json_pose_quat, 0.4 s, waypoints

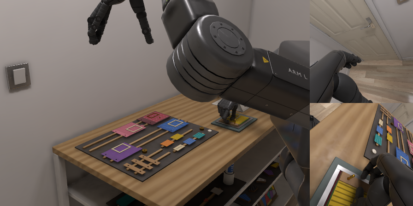R 106 -655 21, -2 1 -100, 65 76 -1, 10, tips 17 28 107, 18 61 108, 6 45 64, -10 43 58, -22 42 52. L 466 82 531, 0 0 -100, -100 0 0, 96, tips 15 12 123, 21 -106 124, 4 -106 125, -13 -107 122, -28 -104 102. Base. Camera 331 787 646, 8 -93 -35, -100 -9 0
{"right": {"position": [0.106, -0.655, 0.021], "rotation": [0.009, -0.344, -0.939, 0.000], "gripper": 0.010, "thumb": [0.017, 0.028, 0.107], "index": [0.018, 0.061, 0.108], "middle": [0.006, 0.045, 0.064], "ring": [-0.010, 0.043, 0.058], "little": [-0.022, 0.042, 0.052]}, "left": {"position": [0.466, 0.082, 0.531], "rotation": [0.001, 0.707, -0.707, -0.001], "gripper": 0.096, "thumb": [0.015, 0.012, 0.123], "index": [0.021, -0.106, 0.124], "middle": [0.004, -0.106, 0.125], "ring": [-0.013, -0.107, 0.122], "little": [-0.028, -0.104, 0.102]}, "base": [0.000, 0.000, 0.000]}

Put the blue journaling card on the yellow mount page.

{"right": {"position": [0.105, -0.655, 0.021], "rotation": [0.009, -0.340, -0.941, 0.001], "gripper": 0.016, "thumb": [0.017, 0.025, 0.107], "index": [0.017, 0.068, 0.108], "middle": [0.006, 0.044, 0.071], "ring": [-0.010, 0.039, 0.062], "little": [-0.022, 0.041, 0.057]}, "left": {"rotation": [0.000, 0.707, -0.707, -0.001]}}
